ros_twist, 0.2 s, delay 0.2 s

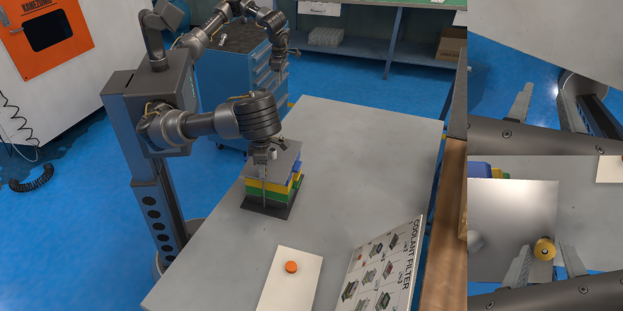R 391 -209 222, 0 0 -100, -13 -99 0, 41. L 499 360 277, 0 0 -100, -35 -94 0, 35. Base. Camera 379 -1093 1041, -8 76 -64, 100 2 -9

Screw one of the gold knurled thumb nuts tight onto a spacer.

right_twist: {linear: {x: -0.003, y: 0.003, z: 0.000}, angular: {x: 0.00, y: 0.00, z: 0.02}}
right_gripper: {position: 0.001}
left_twist: {linear: {x: 0.000, y: 0.000, z: 0.000}, angular: {x: 0.00, y: 0.00, z: 0.00}}
left_gripper: {position: 0.035}
cmd_vel: {linear: {x: 0.000, y: 0.000}, angular: {z: 0.00}}
